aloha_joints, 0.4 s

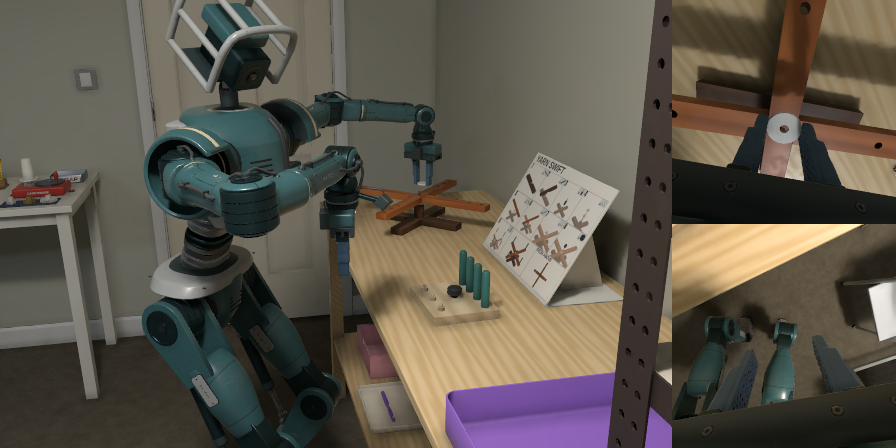R joints 93 42 -89 128 93 -90 68, 332 -121 172, 0 1 -100, 33 -95 -1, 58. L joints 53 96 -63 63 98 -82 40, 285 717 133, 0 1 -100, 95 -30 0, 33. Torso joints 367. Base. Camera 781 -1296 659, -35 89 -31, 93 36 -3
[0.925, 1.674, -1.107, 1.103, 1.703, -1.433, 0.699, 0.30, 1.620, 0.730, -1.556, 2.241, 1.629, -1.579, 1.179, 0.52, 0.367, 0.000, 0.000, 0.000]

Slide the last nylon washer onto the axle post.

[0.911, 1.711, -1.134, 1.183, 1.730, -1.398, 0.741, 0.25, 1.621, 0.729, -1.557, 2.240, 1.629, -1.579, 1.179, 0.52, 0.367, 0.000, 0.000, 0.000]
